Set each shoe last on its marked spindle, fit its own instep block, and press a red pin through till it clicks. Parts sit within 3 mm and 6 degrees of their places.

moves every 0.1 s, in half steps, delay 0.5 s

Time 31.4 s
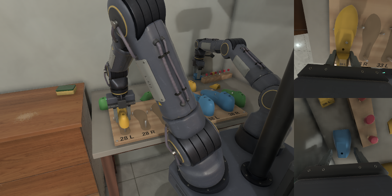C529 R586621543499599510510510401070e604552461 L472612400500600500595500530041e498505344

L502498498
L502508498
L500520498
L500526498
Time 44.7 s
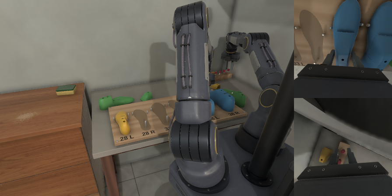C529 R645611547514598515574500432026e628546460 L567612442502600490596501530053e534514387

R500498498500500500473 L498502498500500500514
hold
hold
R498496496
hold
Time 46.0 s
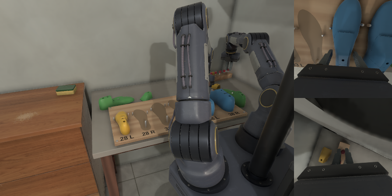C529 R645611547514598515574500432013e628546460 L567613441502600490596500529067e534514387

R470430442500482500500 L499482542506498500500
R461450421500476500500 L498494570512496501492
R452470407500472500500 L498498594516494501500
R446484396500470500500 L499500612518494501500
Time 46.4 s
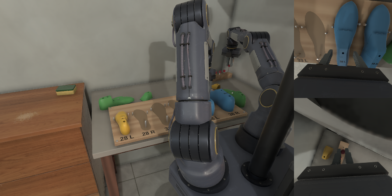C529 R644602546514598515574500432013e628544459 L567603442503600491596500530067e533512384

R446494394498468500500 L501500620518494501500
R446498394498466502500 L500500626520494499500
R443498392498466502500 L500502630522494499500
R445498392498468500500 L498510622522494499500
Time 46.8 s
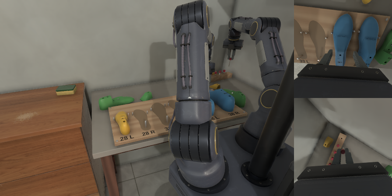C529 R639588535512598517582500442013e628526447 L567599451502600495595499531067e534514387

R447500392498468500500 L497524606520494499500
R443500390498466500500 L499536588516494499500
R445498392498468500500 L501542556510496499500
R445498392498468500500 L500536530508498500500
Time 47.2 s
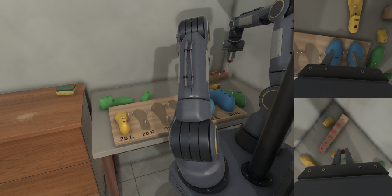C529 R627586513507598520593500464013e632510426 L567599477502600508593496535059e540526400

R443498390500466500500 L499520512
R446498394500468500500 L500504502
R448498399498470500500
R453500411498474500500
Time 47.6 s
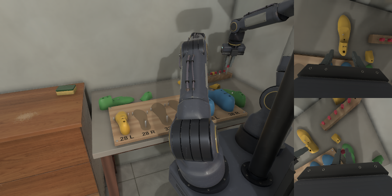C529 R615586490502598521599500488013e640503408 L567604500501598520592491538059e545546412

R464502430498478500500
R477506452498486500500
R486510475498494500500
R493510490
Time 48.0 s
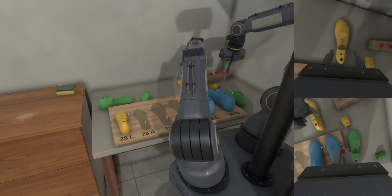C529 R604586468497598522599500513013e649503394 L567609504501597523592490539059e546552415

R498506496
hold
hold
hold
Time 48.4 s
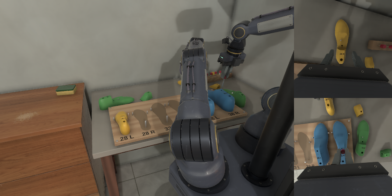C529 R596587453494598521596500529013e654505389 L567609505501597524592490539059e546552415

R500502498500498500500 L498510496
R500506496 L498524496500502498500
R500510496 L498534496
R500510498 L498540496
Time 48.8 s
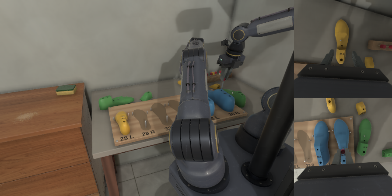C529 R595588452494598520596500529013e653504390 L567609505501597524592490539059e546552415

R500508498 L498544496
R498506498 L498540498
R498504496 L500530498
L500520498
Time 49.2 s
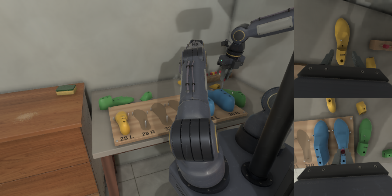C529 R596589451494598520595500530013e653504390 L567612504502597524592489538059e546551415

hold
hold
L500498498500500500500
hold
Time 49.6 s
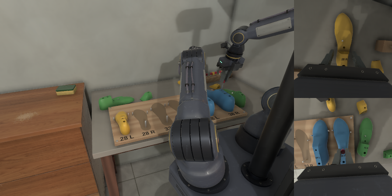C529 R596591452494598520595500530013e652504391 L567622504502597523592489538059e545553415

hold
R498508498 L498498496500500500460
R498520498 L498498496500500500460
R500528498 L498498498500500500460
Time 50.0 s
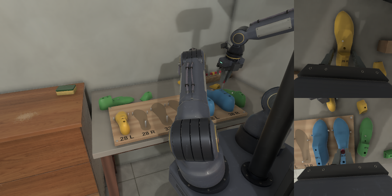C529 R596592451494598520595500530013e652504391 L567624504502597523592489538059e545554416

R500528498
R500528498 L500498498
R500532496 L500498498500500500460
R500534496500500500500 L500498498500500500490
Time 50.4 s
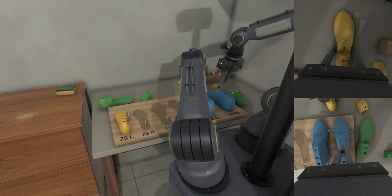C529 R595593451494598520595500530013e652504391 L567624504502597523592489538059e545554416

R500530496 L500498498500500500490
R500524496 L500498498500500500490
R500518496
R500518496
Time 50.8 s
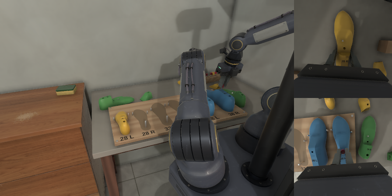C529 R595599452493598520595500530013e650503393 L567624504502597523592489538042e545554416

hold
hold
hold
hold
